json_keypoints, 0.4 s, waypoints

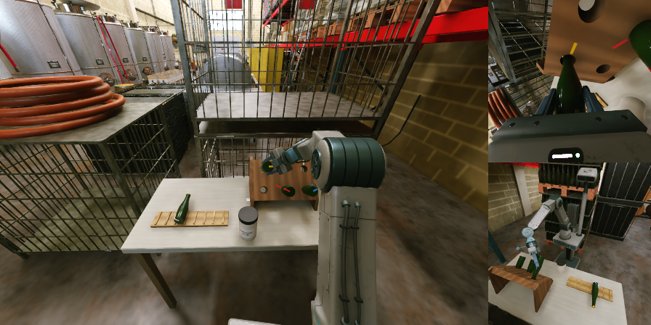R 690 115 1056, 41 58 -70, -54 -47 -70, 50. Base. Camera 12 159 1523, 83 8 -55, 10 -100 0
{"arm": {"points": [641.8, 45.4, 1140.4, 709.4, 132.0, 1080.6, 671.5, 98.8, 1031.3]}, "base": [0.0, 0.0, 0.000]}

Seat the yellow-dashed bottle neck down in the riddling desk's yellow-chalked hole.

{"arm": {"points": [676.0, 50.2, 1110.7, 739.8, 133.3, 1045.9, 710.0, 107.3, 1007.0]}}
